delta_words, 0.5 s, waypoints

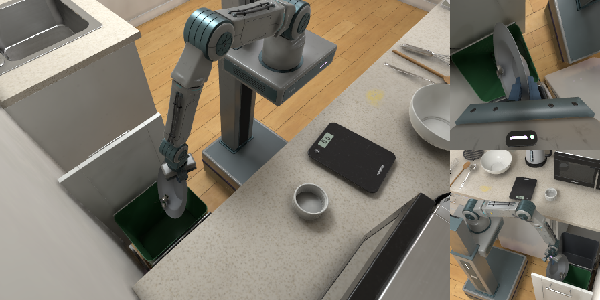R -174 926 499, -4 100 8, 89 0 45, 13. Camera 1642, -1 83 56, 100 1 0

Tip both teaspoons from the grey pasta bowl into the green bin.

R left 27 up 24 near 17 tipaway 6 cw 1 tipright 12 close 13
